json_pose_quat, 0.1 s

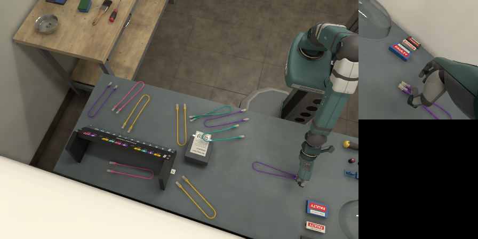R -15 605 897, -8 1 -100, 1 100 1, 21, tips 17 22 107, 17 72 108, 6 43 74. Base. Camera 407 937 2090, 16 -35 -93, -95 -30 -5
{"arm": {"position": [-0.015, 0.605, 0.897], "rotation": [0.038, -0.003, -0.999, -0.005], "gripper": 0.021, "thumb": [0.017, 0.022, 0.107], "index": [0.017, 0.072, 0.108], "middle": [0.006, 0.043, 0.074]}, "base": [0.000, 0.000, 0.000]}

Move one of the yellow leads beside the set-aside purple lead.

{"arm": {"rotation": [0.037, -0.004, -0.999, -0.006]}, "base": [0.001, 0.000, 0.000]}
